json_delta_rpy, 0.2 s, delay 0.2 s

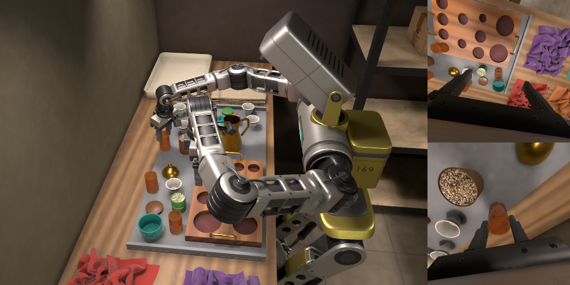R 603 -292 83, 12 -7 -99, 50 87 0, 44. L 393 95 295, 0 0 -100, 0 100 0, 110. Base. Camera 274 881 1063, 8 -76 -65, -99 -10 0

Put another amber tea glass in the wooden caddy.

{"right": {"position": {"x": -17.6, "y": 8.0, "z": 39.2}, "grip": 0.34}}
